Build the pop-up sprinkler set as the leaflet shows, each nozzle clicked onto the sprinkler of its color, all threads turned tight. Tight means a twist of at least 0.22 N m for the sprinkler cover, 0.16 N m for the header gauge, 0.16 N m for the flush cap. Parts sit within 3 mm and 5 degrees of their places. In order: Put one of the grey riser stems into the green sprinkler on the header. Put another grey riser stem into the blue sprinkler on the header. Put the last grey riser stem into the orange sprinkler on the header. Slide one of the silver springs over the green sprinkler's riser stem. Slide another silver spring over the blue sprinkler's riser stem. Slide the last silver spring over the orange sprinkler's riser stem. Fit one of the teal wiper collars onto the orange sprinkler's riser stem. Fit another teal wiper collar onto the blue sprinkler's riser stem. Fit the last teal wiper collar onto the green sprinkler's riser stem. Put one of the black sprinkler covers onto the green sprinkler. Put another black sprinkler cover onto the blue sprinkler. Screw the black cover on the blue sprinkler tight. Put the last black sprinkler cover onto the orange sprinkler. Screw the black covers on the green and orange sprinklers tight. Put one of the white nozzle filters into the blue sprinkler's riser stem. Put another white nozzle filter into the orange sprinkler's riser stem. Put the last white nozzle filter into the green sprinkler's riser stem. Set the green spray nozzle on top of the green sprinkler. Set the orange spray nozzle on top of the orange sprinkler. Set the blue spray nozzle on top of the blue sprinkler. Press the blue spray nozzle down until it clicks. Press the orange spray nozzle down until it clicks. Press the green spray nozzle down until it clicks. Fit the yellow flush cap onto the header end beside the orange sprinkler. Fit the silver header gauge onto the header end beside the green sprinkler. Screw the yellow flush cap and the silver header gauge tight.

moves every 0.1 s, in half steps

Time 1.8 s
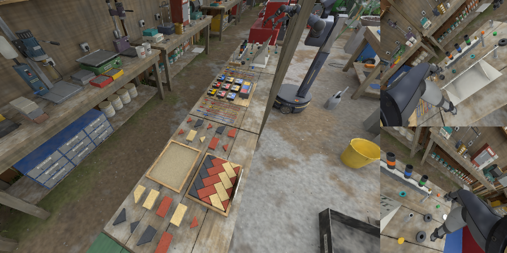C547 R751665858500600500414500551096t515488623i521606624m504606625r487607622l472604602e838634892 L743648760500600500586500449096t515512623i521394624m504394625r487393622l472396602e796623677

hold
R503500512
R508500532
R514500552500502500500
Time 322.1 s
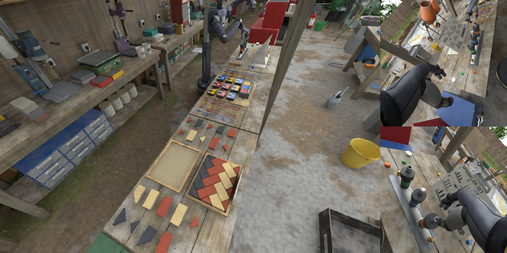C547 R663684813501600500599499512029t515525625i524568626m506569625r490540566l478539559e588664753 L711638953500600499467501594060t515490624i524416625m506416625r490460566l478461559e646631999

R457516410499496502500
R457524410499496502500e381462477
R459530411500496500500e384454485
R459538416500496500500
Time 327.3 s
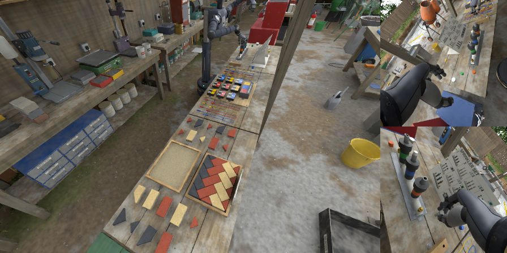C547 R650690786500600500597500523007t514535625i525556626m506557625r490542556l478541551e554652747 L711638953500600499467501594060t515490624i524416625m506416625r490460566l478461559e647632999

R536444576
R533448572
R531458567
R526470558500498500500
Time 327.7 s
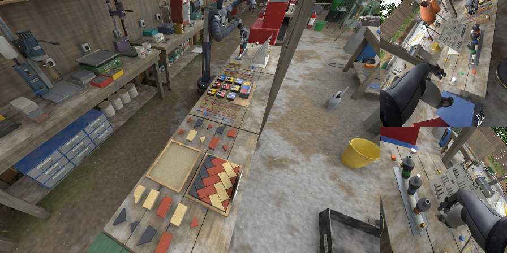C547 R657679802499600500597501523007t514535625i525556626m506557625r489542556l478541551e575658748 L712638953500600499467501594060t515490624i524416625m506416625r490460566l478461559e647632999

R520492544
R514510528
R507510514
hold
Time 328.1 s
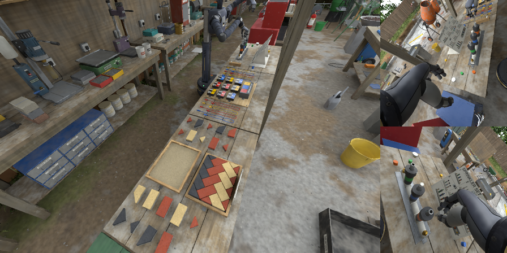C547 R661679809499600500597501523007t514535625i525556626m506557625r489542556l478541551e584660750 L712638953500600499467501594060t515490624i524416625m506416625r490460566l478461559e647632999

Rt504514495r500501500
hold
R500502500
R505506509
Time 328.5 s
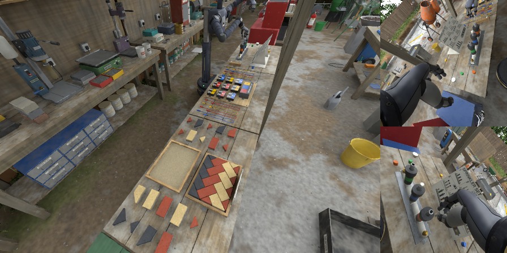C547 R661679809500600500597500523007t515535625i525557626m506557625r490543556l478541551e584660750 L711638953500600499467501594060t515490624i524416625m506416625r490460566l478461559e647632999

R510510518501500498500
R510512518
R505514513503500499500
R502514505t503513496i497489496
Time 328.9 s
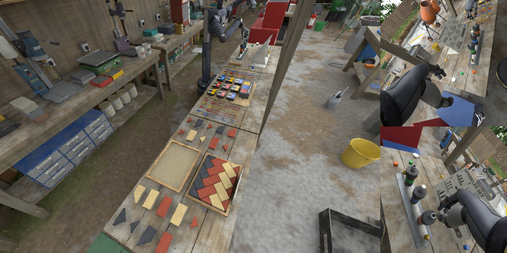C547 R663681812500600501597499523007t515535625i525557626m506557625r490543556l478541551e587662751 L712638953500600499467501594060t515490624i524416625m506416625r490460566l478461559e647632999

R500514500
R501514498
R500518500
R500530500
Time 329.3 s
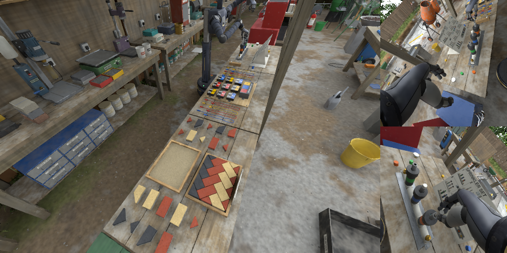C547 R663685812500600501597499523007t515535625i524557626m506557625r490543556l478541551e586664752 L711638953500600499467501594060t515490624i524416625m506416625r490460566l478461559e647632999

R498540499
R498530499
R500514500
hold
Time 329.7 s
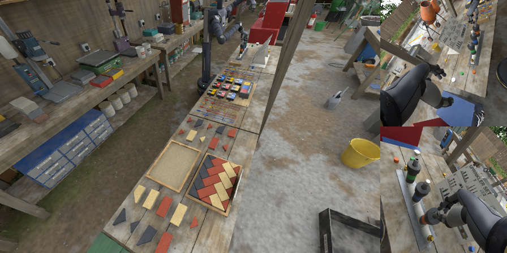C547 R663691812500600501597499523007t515535625i524557626m506557625r490543556l478541551e583667752 L711638953500600499467501594060t515490624i524416625m506416625r490460566l478461559e647632999

hold
Rt502510497i498491497m501497499
Rt501503499i499497499m500499500
Rt500499500i500501500m500501500
